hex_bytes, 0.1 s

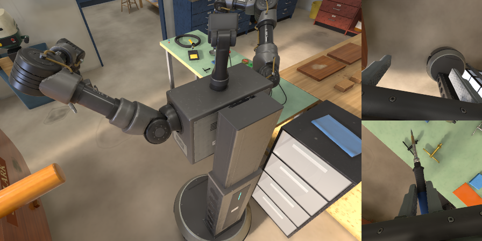R 191 624 1251, -10 99 5, 99 11 -7, 18. L -478 610 702, 0 100 0, 88 0 48, 110. Base. Camera 1712, -4 72 69, 100 6 0

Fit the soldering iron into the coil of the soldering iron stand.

800800800800800800FFF800800800800800800000965801812
